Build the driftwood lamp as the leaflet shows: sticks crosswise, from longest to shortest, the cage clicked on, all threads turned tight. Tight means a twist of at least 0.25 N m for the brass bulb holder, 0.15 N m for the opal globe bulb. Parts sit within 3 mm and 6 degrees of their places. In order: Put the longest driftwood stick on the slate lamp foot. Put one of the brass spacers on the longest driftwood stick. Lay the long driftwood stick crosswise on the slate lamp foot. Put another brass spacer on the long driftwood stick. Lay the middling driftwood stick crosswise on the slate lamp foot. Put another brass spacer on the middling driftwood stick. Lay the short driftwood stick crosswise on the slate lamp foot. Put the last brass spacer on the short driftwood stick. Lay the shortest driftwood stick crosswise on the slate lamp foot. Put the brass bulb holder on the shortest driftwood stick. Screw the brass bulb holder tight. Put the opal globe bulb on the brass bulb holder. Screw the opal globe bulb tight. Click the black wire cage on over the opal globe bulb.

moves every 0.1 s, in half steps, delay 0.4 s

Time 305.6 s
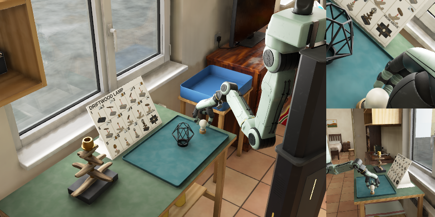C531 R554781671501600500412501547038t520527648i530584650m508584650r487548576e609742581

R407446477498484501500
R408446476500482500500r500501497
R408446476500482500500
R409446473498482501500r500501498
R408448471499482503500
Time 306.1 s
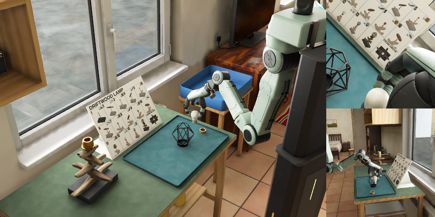C531 R539764667501600500408501539037t520527648i530584650m508583649r487549571e605741588

R409450469499482503500r500502498
R410454463498482501500
R411456456498482501500
R414460450499482503500
R416464444499482503500
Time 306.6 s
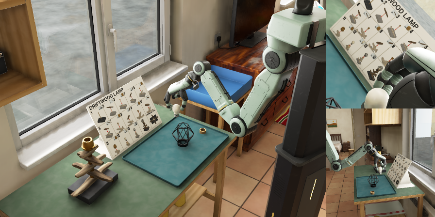C531 R516750660501600500403501524037t520527648i530584650m508583649r487550569e591737599

R419468438499484503500
R422470434501484502500
R422472431500482500500
R421472430498482501500
R421474430499484503500
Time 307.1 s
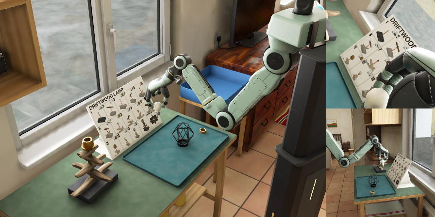C531 R490738645501600500400501505037t520527648i530584650m508583649r487552567e576730604

R424474430499484503500
R424472430498482501500
R422472431500482500500
R422474431501484502500
R422474431499484503500
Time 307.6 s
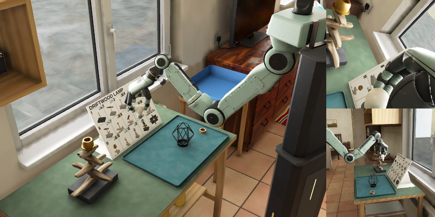C531 R468731626501600500401501489037t520527648i530584650m508583649r487552567e560723601

R424472430499482503500
R423472429499482503500
R421474430499484503500
R422474431499484503500
R423472433499482503500
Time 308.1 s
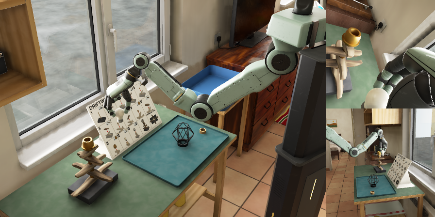C531 R449724608502600500403502474037t520527648i530584650m508583649r487552567e544713596

R423472433499484503500
R429474439499486503500
R436478444499486503500
R450482457500488504500
R466486473500494504500
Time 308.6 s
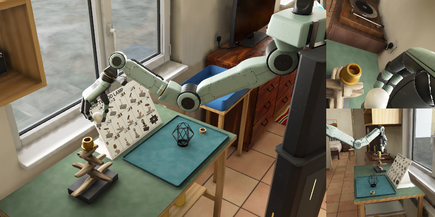C531 R425716586502600500410501456037t520527648i530584650m508583649r487552567e528696589

R483492486499498503500
hold
R499500503
hold
hold
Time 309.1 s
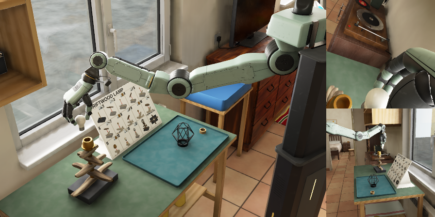C531 R412711573501600500415501448037t520527648i530584650m508583649r487552567e517676584

R506502494
R516506484
R525508475
R527510471
R525512475
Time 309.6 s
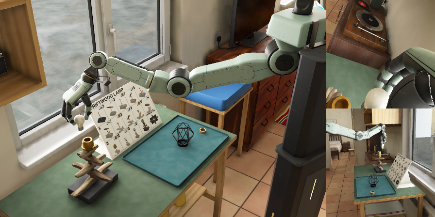C531 R411711573501600500415500448037t520527648i530584650m508583649r487552567e517675584

R519514480
R512514489
R506514494
R502512499
R502510499
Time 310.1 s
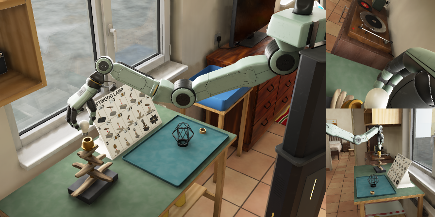C531 R417714567500600500415500448037t520527648i530584650m508583649r487552567e521685580

R500510500
R500510500
R501512502t500511498i500495499m499495499
R501512502
R500508500
